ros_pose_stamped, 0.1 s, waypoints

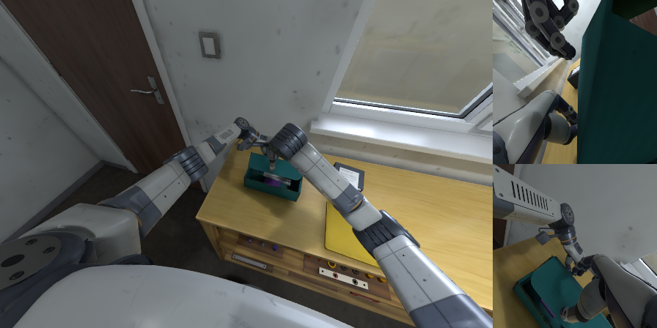R 556 55 173, 7 0 -100, 96 26 7, 71, tips 15 4 124, 23 89 125, 6 90 125, -10 40 66, -21 39 60. L 677 48 53, 3 -38 -93, -8 92 -38, 0, tips 15 -40 124, 23 -48 125, 6 -49 125, -10 -42 61, -21 -40 55. Base. Camera 125 22 629, 63 19 -75, 29 -96 0
right_pose: {position: {x: 0.5557, y: 0.0551, z: 0.1731}, orientation: {x: 0.607, y: 0.794, z: 0.022, w: 0.027}}
right_gripper: {position: 0.0705}
right_thumb: {thumb_x: 0.0148, thumb_y: 0.0038, thumb_z: 0.1244}
right_index: {index_x: 0.0235, index_y: 0.0890, index_z: 0.1251}
right_middle: {middle_x: 0.0064, middle_y: 0.0896, middle_z: 0.1255}
right_ring: {ring_x: -0.0096, ring_y: 0.0404, ring_z: 0.0659}
right_little: {little_x: -0.0214, little_y: 0.0387, little_z: 0.0598}
left_pose: {position: {x: 0.6766, y: 0.0482, z: 0.0534}, orientation: {x: -0.044, y: 0.980, z: -0.193, w: 0.007}}
left_gripper: {position: 0.0000}
left_thumb: {thumb_x: 0.0146, thumb_y: -0.0396, thumb_z: 0.1236}
left_index: {index_x: 0.0235, index_y: -0.0475, index_z: 0.1247}
left_middle: {middle_x: 0.0065, middle_y: -0.0491, middle_z: 0.1249}
left_ring: {ring_x: -0.0099, ring_y: -0.0416, ring_z: 0.0605}
left_little: {little_x: -0.0211, little_y: -0.0404, little_z: 0.0547}
base: {forward: 0.0000, left: 0.0000, turn_left: 0.000}

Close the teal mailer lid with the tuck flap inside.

right_pose: {position: {x: 0.5518, y: 0.0548, z: 0.1521}, orientation: {x: 0.609, y: 0.792, z: 0.023, w: 0.029}}
right_gripper: {position: 0.0709}
right_thumb: {thumb_x: 0.0151, thumb_y: 0.0039, thumb_z: 0.1244}
right_index: {index_x: 0.0232, index_y: 0.0906, index_z: 0.1250}
right_middle: {middle_x: 0.0064, middle_y: 0.0898, middle_z: 0.1257}
right_ring: {ring_x: -0.0097, ring_y: 0.0405, ring_z: 0.0654}
right_little: {little_x: -0.0212, little_y: 0.0386, little_z: 0.0598}
left_pose: {position: {x: 0.6766, y: 0.0480, z: 0.0528}, orientation: {x: -0.050, y: 0.980, z: -0.192, w: 0.008}}
left_gripper: {position: 0.0003}
left_thumb: {thumb_x: 0.0148, thumb_y: -0.0427, thumb_z: 0.1226}
left_index: {index_x: 0.0238, index_y: -0.0488, index_z: 0.1245}
left_middle: {middle_x: 0.0065, middle_y: -0.0484, middle_z: 0.1239}
left_ring: {ring_x: -0.0100, ring_y: -0.0414, ring_z: 0.0599}
left_little: {little_x: -0.0212, little_y: -0.0413, little_z: 0.0530}
